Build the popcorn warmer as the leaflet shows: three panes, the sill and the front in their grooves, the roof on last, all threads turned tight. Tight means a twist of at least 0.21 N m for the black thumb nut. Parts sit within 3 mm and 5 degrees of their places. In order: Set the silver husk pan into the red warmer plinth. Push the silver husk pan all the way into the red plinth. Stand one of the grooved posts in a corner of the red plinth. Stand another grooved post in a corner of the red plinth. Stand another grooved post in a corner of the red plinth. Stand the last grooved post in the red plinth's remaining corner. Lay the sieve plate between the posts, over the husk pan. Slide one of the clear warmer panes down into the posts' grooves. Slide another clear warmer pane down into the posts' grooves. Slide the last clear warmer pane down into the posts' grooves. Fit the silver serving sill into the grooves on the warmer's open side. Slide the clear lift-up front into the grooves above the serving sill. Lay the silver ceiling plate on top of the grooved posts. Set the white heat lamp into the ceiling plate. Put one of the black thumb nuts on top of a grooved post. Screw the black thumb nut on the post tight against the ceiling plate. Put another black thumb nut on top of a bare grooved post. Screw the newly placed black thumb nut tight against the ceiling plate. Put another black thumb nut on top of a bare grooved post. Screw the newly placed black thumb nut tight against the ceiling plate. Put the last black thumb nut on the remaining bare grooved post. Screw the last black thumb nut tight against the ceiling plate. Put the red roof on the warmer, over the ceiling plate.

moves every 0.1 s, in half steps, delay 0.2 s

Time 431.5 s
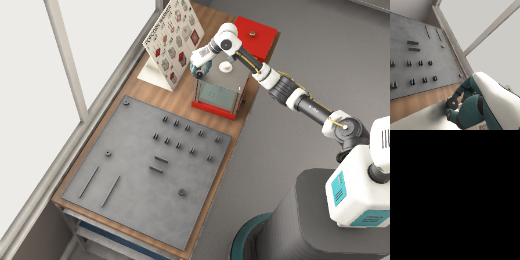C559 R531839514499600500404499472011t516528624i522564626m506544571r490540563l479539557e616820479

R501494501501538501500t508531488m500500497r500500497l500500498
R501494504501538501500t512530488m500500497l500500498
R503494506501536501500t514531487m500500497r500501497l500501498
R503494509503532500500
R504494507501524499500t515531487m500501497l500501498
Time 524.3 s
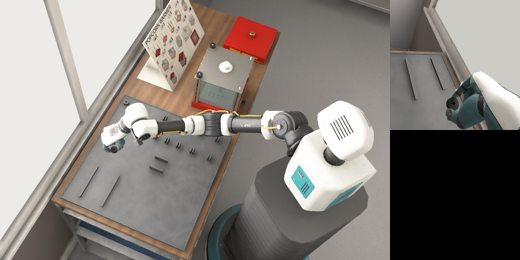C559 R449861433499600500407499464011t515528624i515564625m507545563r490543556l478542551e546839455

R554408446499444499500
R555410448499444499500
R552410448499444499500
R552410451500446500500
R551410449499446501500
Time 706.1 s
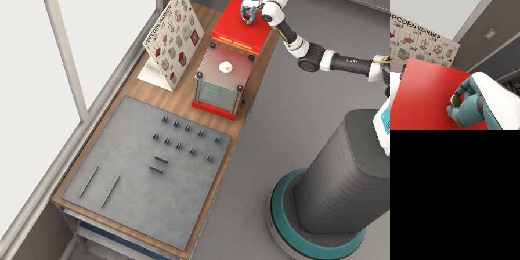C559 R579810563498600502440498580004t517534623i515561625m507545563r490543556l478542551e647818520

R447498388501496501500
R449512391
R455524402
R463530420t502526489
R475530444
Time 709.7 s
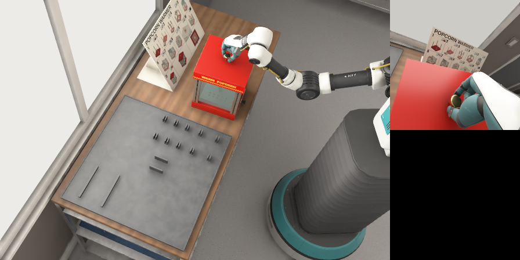C559 R560826527491600498435496576004t515534623i516561625m507545563r490543556l478542551e643827494

hold
R503494497
R503496497500502500500
R504498499
R506500497
R504502499
R504502499
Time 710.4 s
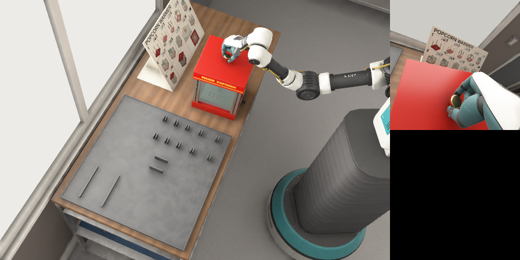C559 R561827527491600498435496576004t515534623i516561625m507545563r490543556l478542551e643828494

R504500499
R503500497
R503500497499500501500
hold
hold
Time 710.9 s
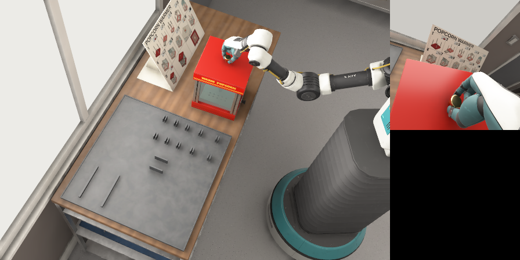C559 R561828527491600498435496576004t515534623i516561625m507545563r490543556l478542551e644829494

R501494499500500500500
hold
hold
hold
R503492497
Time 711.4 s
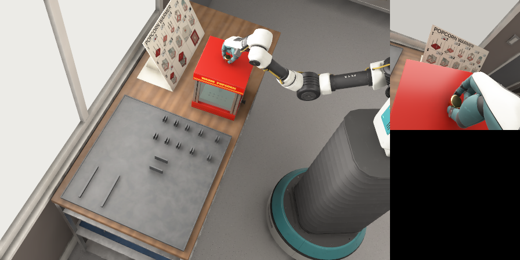C559 R561828527490600497435496576004t515534623i516561625m507545563r490543556l478542551e644829494

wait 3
Rt502524491i505472487
R503496497t501512496i503486495
Rt500499500i499500500
Rt500498500i499502500
Rt499496500i499504500
Rt500487501i500511500m500499503r500498502l500499502
Rt500484501i500514500m500500504r500499504
Rt500484501i500509500m500500506r500498507l501498505
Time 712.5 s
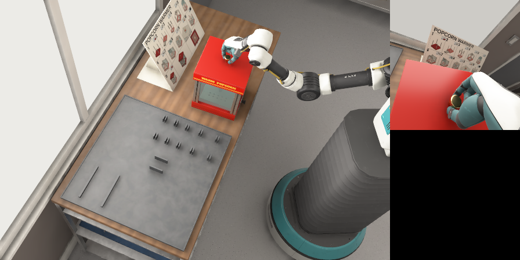C559 R561828527490599497435496576009t515531623i515565625m507545563r490543556l478542551e644829494

Rt500488500i500503500m500500506l500499504
Rt500491500m499500506r500500504l500500503
Rm499499505r500500502l500500502
Rt500497501r500500502
Rm500499502
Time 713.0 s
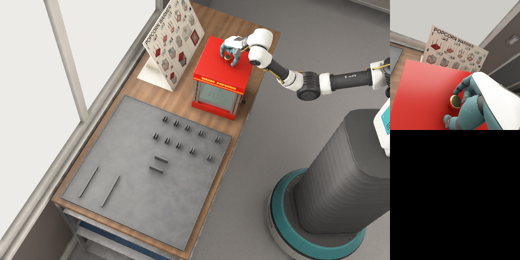C559 R561828527490599497435496576031t515514624i515576625m506544572r490541563l478540557e644829494

Rt500500501r500500502l501500501
Rt500501500r500499501
Rt500502500r500499501l500500501
Rt500502500l500499501
R501502499t501503500
R501504499t501504500
R501498499t501505500
R501484499t501506500
R503464494
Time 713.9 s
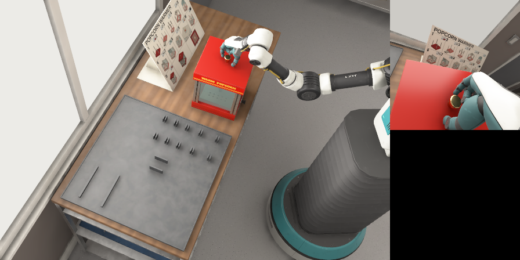C559 R561828527491600497435496576029t515515624i515576625m506543574r490540566l478539559e644829494

R506444486t500501500
R515440469
R523442451
R527454433501500499500
R532464420
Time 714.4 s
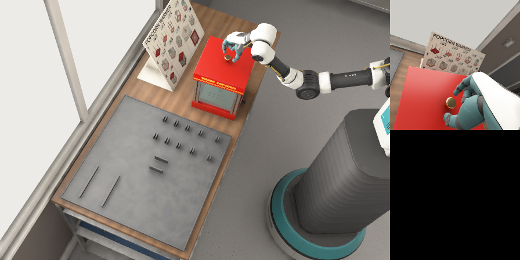C559 R563816521490599497435496576026t516519624i515576625m506543574r490540566l478539559e641823490

R532472417
R531476425
R526480443
R517486462
R509492480
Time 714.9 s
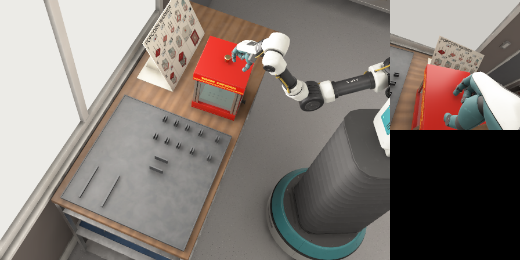C559 R570810503491600498435496576026t516519624i515576625m506543574r490540566l478539559e641823475

hold
hold
hold
hold
hold
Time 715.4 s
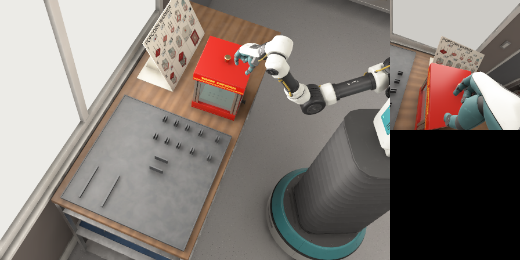C559 R571809500491600498435496576026t516519624i515576625m506543574r490540566l478539559e641823473

R501498499
hold
hold
hold
hold
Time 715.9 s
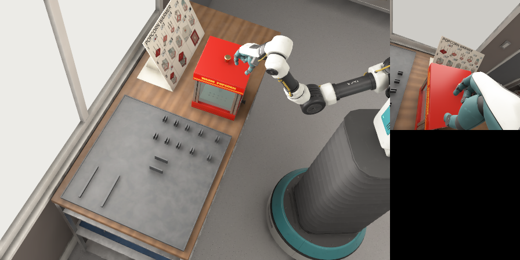C559 R571809501491600498435496576026t516519624i515576625m506543574r490540566l478539559e641823474

hold
hold
hold
hold
hold
hold
hold
hold
hold
hold
R503496497
done
